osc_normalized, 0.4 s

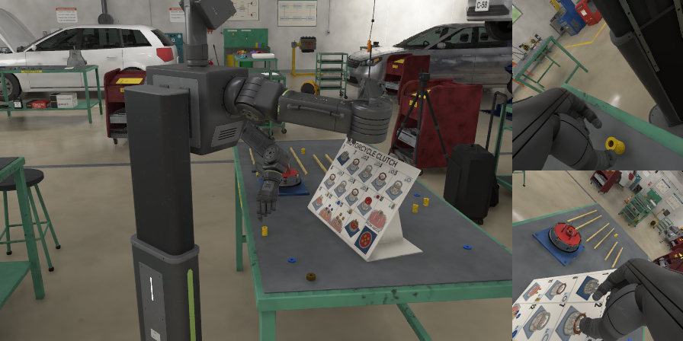R 455 -299 1138, 0 0 -100, 64 77 0, 15, tips 13 20 104, 13 58 105, 5 36 62, -8 34 55, -18 33 50. L 182 -146 909, -1 0 -100, 93 37 -1, 19, tips 13 -17 104, 13 -61 105, 5 -37 63, -8 -34 55, -17 -33 50. Base. Camera -853 -1006 1504, 72 62 -31, 65 -76 0

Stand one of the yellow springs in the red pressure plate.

[0.000, 0.000, 0.000, 0.000, 0.000, 0.000, 0.64, 0.000, 0.000, 0.000, 0.000, 0.000, 0.000, 0.000, 0.000, 0.000, 0.000, 0.000, 0.000, 0.000, 0.000, 0.000, -0.009, -0.016, -0.022, -0.002, -0.010, -0.024, 0.52, 0.000, 0.000, 0.000, 0.000, 0.000, 0.000, 0.000, 0.000, 0.000, 0.000, 0.000, 0.000, 0.000, 0.000, 0.000, 0.000, 0.000, 0.000]
